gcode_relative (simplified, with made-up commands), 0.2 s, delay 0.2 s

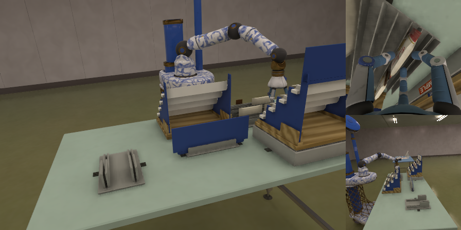R 568 332 60, 7 0 -100, 100 -2 7, 43, tips 0 -29 146, 25 15 147, -25 15 147. Base. Camera 1552 -500 492, -90 24 -36, 28 96 -7

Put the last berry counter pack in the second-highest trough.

G91 G1 X0.0 Y0.0 Z0.0 A0.0 B0.0 C0.0 S30.2
M100 (thumb) 0.0 4.9 -0.1
M100 (index) -3.0 -1.2 -0.1
M100 (middle) 2.5 -1.2 -0.1
